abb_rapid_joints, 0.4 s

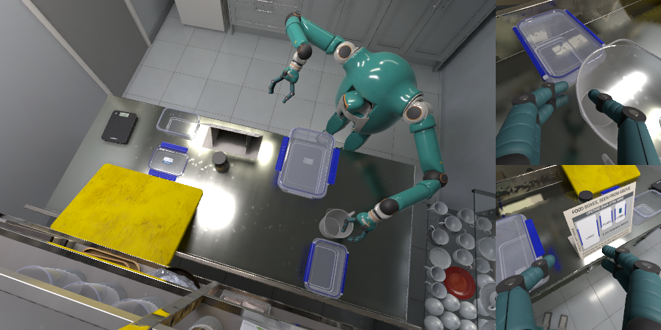R joints 65 93 -27 132 77 -73 144, 466 -270 1163, 73 12 -68, 16 -99 0, 70, tips 0 -44 145, 12 43 147, -12 43 147. L joints 44 69 -22 85 63 -57 106, 635 457 988, 71 -3 -70, -4 -100 0, 29, tips 0 24 145, 12 -23 146, -12 -22 147. Torso joints 479. Base. Camera 1046 279 2246, -19 -30 -93, -79 62 -4
T_ROB_R: MoveAbsJ [65.3,92.8,-27.1,132.2,76.7,-73.2,143.8], vmax, fine, tool0;
T_ROB_R: g_MoveTo 69.6;
T_ROB_R: Set_thumb [0.0,-43.9,145.3];
T_ROB_R: Set_index [11.5,42.8,146.8];
T_ROB_R: Set_middle [-11.5,43.0,146.7];
T_ROB_L: MoveAbsJ [44.4,69.5,-21.5,85.0,62.8,-57.0,105.8], vmax, fine, tool0;
T_ROB_L: g_MoveTo 29.0;
T_ROB_L: Set_thumb [0.0,23.5,145.1];
T_ROB_L: Set_index [11.5,-22.7,146.4];
T_ROB_L: Set_middle [-11.5,-22.4,146.9];
Set_torso [478.9];
Set_base [0.0,0.0,0.0];

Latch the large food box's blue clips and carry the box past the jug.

T_ROB_R: g_MoveTo 70.0;
T_ROB_R: Set_thumb [0.0,-44.1,145.3];
T_ROB_R: Set_index [11.5,43.1,146.8];
T_ROB_R: Set_middle [-11.5,42.5,146.7];
T_ROB_L: MoveAbsJ [45.4,70.1,-21.1,85.2,63.5,-58.3,105.7], vmax, fine, tool0;
T_ROB_L: g_MoveTo 29.8;
T_ROB_L: Set_thumb [0.0,24.6,145.1];
T_ROB_L: Set_index [11.5,-23.0,146.4];
T_ROB_L: Set_middle [-11.5,-22.7,146.8];
